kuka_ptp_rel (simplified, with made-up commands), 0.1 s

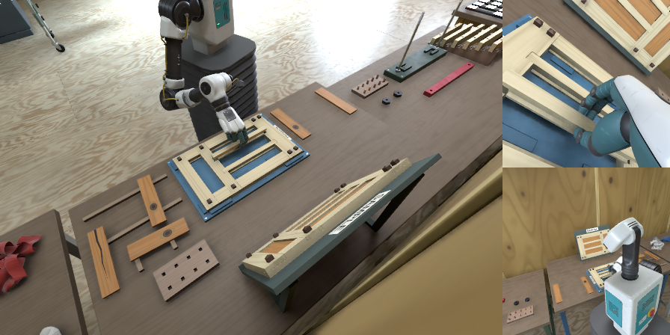R joints 0 25 130 8 -86 29, 423 -328 875, 7 -2 -100, 96 -27 7, 15, tips 15 33 124, 24 63 125, 6 63 125, -10 43 56, -22 42 51. Torso joints 317. Base. Camera 913 -788 1560, -43 44 -79, 77 63 -6

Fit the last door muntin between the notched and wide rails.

PTP_REL {A1 -0.11, A2 -0.14, A3 -0.23, A4 -0.13, A5 0.32, A6 -0.10}
GRIP(0.3)
